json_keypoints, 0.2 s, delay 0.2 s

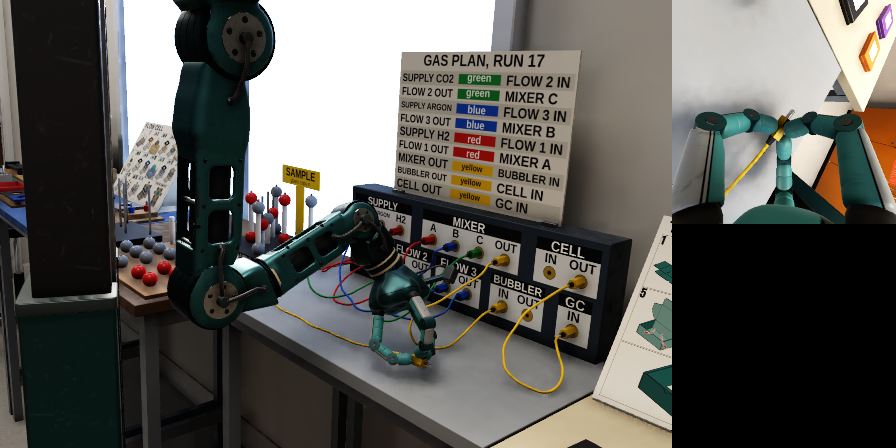R 372 -42 31, 9 -64 -77, -80 -50 32, 12, tips 0 -17 136, 8 5 133, -14 8 136. Base. Camera -50 -882 456, 31 93 -22, 95 -31 3
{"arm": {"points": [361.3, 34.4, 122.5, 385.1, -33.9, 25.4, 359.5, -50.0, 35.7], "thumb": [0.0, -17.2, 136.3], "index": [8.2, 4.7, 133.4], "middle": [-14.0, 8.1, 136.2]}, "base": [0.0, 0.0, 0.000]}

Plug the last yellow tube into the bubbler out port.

{"arm": {"points": [361.8, 34.0, 125.5, 385.2, -35.0, 29.0, 362.2, -49.7, 38.3], "thumb": [0.0, -15.2, 135.3], "index": [8.9, 5.6, 134.3], "middle": [-10.5, 6.1, 133.8]}, "base": [0.2, 0.0, -0.001]}
